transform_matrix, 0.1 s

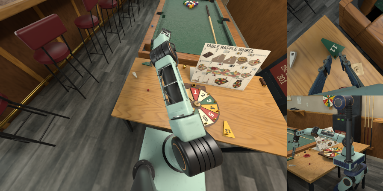R 723 247 48, 13 26 -96, 90 -44 0, 30. Base. Camera -14 151 660, 50 12 -86, 24 -97 0
matrix: 0.421 0.898 0.127 0.723 0.860 -0.440 0.260 0.247 0.289 0.000 -0.957 0.048; gripper: 0.030
base: 0.000 0.000 0.000

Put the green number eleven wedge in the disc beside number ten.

matrix: 0.419 0.898 0.135 0.723 0.859 -0.440 0.261 0.247 0.294 0.007 -0.956 0.037
